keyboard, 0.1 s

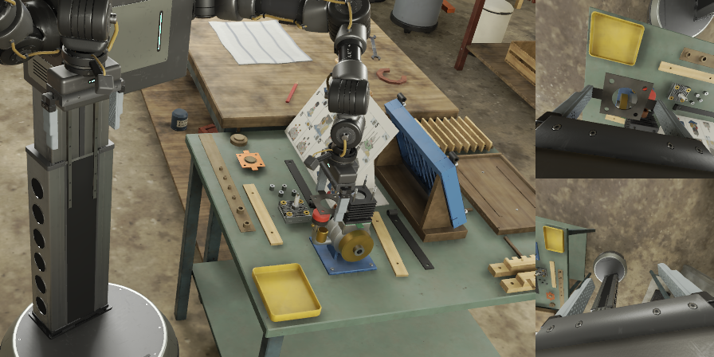R -208 696 1076, 0 100 0, -71 0 -70, 110. L 305 1040 1434, 0 100 0, -31 -1 95, 105. Base. Camera 2086, 9 57 82, 99 -15 0

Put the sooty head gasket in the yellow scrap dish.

L> a9 f20 s11 x6
